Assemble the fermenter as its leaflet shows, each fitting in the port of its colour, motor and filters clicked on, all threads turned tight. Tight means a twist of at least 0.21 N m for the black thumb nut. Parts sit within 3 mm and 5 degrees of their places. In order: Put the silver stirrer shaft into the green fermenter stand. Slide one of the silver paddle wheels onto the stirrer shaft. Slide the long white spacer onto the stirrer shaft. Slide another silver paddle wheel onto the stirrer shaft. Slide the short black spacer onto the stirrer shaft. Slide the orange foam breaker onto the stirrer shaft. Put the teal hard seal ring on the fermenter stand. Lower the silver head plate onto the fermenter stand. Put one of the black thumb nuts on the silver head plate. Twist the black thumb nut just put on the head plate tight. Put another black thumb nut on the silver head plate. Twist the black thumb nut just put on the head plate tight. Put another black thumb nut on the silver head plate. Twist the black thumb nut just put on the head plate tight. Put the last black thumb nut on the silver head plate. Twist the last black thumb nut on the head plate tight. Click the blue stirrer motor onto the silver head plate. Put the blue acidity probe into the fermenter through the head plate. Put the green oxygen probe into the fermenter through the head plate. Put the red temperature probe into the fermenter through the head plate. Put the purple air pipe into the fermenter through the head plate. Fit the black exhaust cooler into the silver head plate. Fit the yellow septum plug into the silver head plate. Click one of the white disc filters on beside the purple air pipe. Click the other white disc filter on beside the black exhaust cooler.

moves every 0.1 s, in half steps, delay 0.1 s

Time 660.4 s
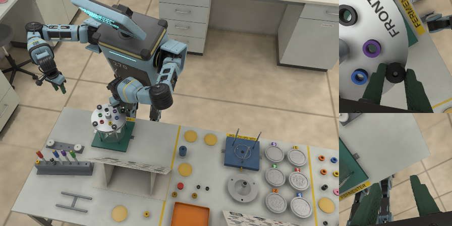C554 R346810511501600501410500544044e309762578 L434835495501600499584500554028e492752454

L500500500500546500500e500498500
L500500500500586500500
L500500500501604498500
L500500500501608498500e500502500
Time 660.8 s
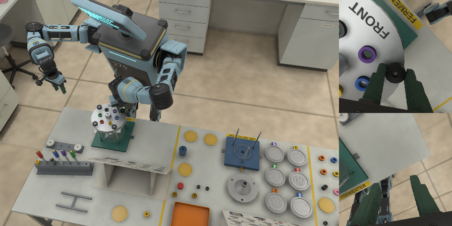C554 R346810511501600501410500544044e309762578 L434835495500600499597500523028e493752454

L500500500501608498500
L500500500501608498500
L500500500499610497500e498502499
L502500501499608497500
